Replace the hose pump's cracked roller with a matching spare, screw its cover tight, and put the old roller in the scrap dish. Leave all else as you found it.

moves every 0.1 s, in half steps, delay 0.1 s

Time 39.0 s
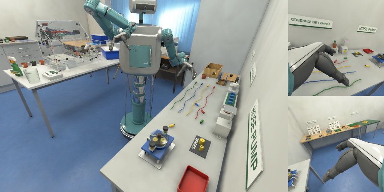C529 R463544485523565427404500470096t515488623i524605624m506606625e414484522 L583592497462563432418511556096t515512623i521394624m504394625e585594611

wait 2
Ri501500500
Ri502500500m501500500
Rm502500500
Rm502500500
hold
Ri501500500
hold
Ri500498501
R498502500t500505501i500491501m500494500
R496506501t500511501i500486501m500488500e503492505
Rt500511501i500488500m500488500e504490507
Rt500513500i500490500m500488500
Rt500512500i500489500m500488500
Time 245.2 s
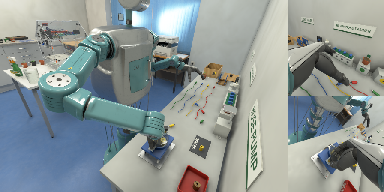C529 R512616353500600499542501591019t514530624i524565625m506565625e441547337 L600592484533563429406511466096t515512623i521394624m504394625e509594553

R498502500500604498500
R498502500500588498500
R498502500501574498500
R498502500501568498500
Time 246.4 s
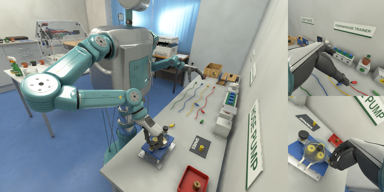C529 R512616354500600500575500434019t515531624i524565625m506565625e425550341 L600592484533563430407511466096t515512623i521394624m504394625e509594552

R500500502500570500500t499500500i500501500m500501500
R500500500500540502500t499500500
R500502500499518502500t500499500i500502500m500502500
Rt501499500i500502500m500502500
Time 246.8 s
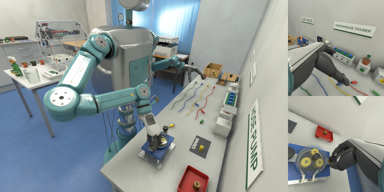C529 R512615354501600500539500408022t514529625i524566625m506566625e436561343 L600592484533563430407511466096t515512623i521394624m504394625e509594552

Rt501498500i500503500m500503500
R500500500t501494500i500504500m500504500
Ri500502500
Rt501496500
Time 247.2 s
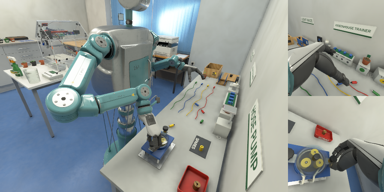C529 R512616354500600499538499408030t515525625i524570625m506570625e438562343 L600592484533563430407511466096t515512623i521394624m504394625e509594552

R500500500500494500500t500499500
R500500500500482500500
R500500500502460500500
R500500500502426500500
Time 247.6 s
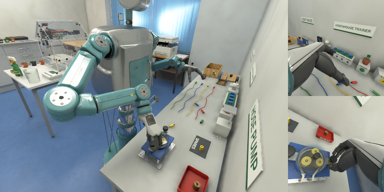C529 R512616354500600499546499411033t515522625i524570625m506571625e436561343 L600592484533563430407511466096t515512623i521394624m504394625e509594552

R498500499500400500500
R498500500500388502500
R500498500500392500500e458434496
R501498498501408498500
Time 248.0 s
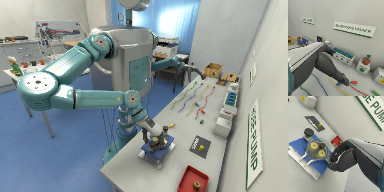C529 R512616354499600500593501462033t515523625i524570625m506571625e423549342 L600592484533563430407511466096t515512623i521394624m504394625e509594552

R500498498501422498500
R501498504502428500500
R500498508502428500500i501499500
R502500501500428500500
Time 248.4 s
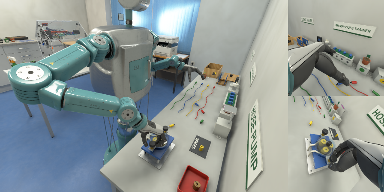C529 R512616354500600500598500518033t515523625i524570625m506571625e421543341 L600592484533563430407511466096t515512623i521394624m504394625e509594552

R501502498500428500500
R502500500500416500500
R500500502500402500500
R500500502500392500500
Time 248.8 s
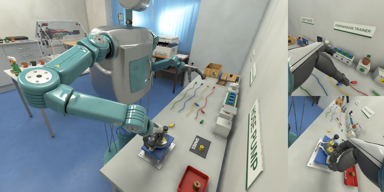C529 R512616353500600500573500568033t515523625i524571625m506571625e427545339 L600592484533563430407511466096t515512623i521394624m504394625e509594552

R502500501500388500500
R502500501498386500500e600518498
R500500500498386500500
R500500500499386502500e599502509
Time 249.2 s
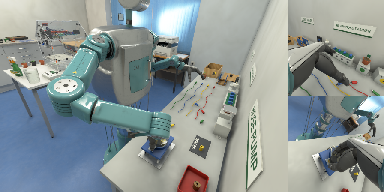C529 R512615354501600500502500600033t515523625i524571626m506571625e445551338 L600592484533563430407511466096t515512623i521394624m504394625e509594552

R500502500499386502500t500502500i500498500m500499500
R502500500496386501500t500506500i500495500m500495500
R500502500496388501500i500494500e567490514
R500500500498408500500t500505500i500494500m500495500e551476508
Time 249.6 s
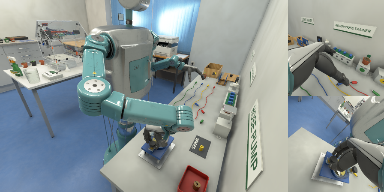C529 R513615354501600501429500570027t515526625i524568626m506568625e464552341 L600592484533563430407511466096t515512623i521394624m504394625e509594552

R500500500498436500500t500502500i500494500m500495500
R500500500498466500500t500500499i500499500m500495500
Rt500503499i500498499m500499499
R500500498500510500500t500510497i499495498m500498498
